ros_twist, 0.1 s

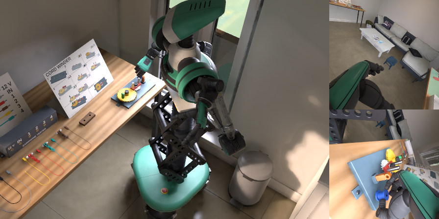R 118 -421 35, 38 -21 -90, 58 81 5, 13, tips 17 27 107, 17 67 108, 6 44 76, -10 40 66, -21 39 59. L 222 502 569, 85 -1 -53, 8 -98 15, 96, tips 15 12 123, 21 -106 124, 4 -106 125, -13 -107 122, -28 -104 102. Base. Camera 621 1323 1613, -26 -65 -72, -95 30 8

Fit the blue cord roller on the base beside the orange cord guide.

right_twist: {linear: {x: 0.002, y: 0.006, z: 0.083}, angular: {x: 0.00, y: 0.00, z: 0.00}}
right_gripper: {position: 0.013}
right_thumb: {thumb_x: 0.000, thumb_y: 0.000, thumb_z: 0.000}
right_index: {index_x: 0.000, index_y: 0.000, index_z: 0.000}
right_middle: {middle_x: 0.000, middle_y: 0.000, middle_z: 0.000}
right_ring: {ring_x: 0.000, ring_y: 0.000, ring_z: 0.000}
right_little: {little_x: 0.000, little_y: 0.000, little_z: 0.000}
left_twist: {linear: {x: 0.000, y: 0.000, z: 0.000}, angular: {x: 0.00, y: 0.00, z: 0.00}}
left_gripper: {position: 0.096}
left_thumb: {thumb_x: 0.000, thumb_y: 0.000, thumb_z: 0.000}
left_index: {index_x: 0.000, index_y: 0.000, index_z: 0.000}
left_middle: {middle_x: 0.000, middle_y: 0.000, middle_z: 0.000}
left_ring: {ring_x: 0.000, ring_y: 0.000, ring_z: 0.000}
left_little: {little_x: 0.000, little_y: 0.000, little_z: 0.000}
cmd_vel: {linear: {x: 0.000, y: 0.000}, angular: {z: 0.00}}
